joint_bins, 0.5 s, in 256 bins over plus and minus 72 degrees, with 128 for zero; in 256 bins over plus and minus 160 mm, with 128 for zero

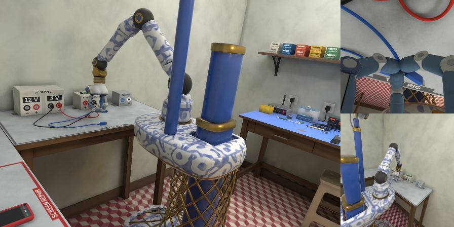R joints -24 33 0 108 14 49 120, 411 208 46, -22 10 -97, -29 -96 -4, 1, tips 0 -5 134, 10 6 133, -8 4 133. Torso joints 518. Base. Camera -668 797 417, 67 -69 -27, -69 -71 12

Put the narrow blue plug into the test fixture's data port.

121 115 123 145 101 100 110 1 128 128 128 127 127 127 129 128 127 128 128 128 128
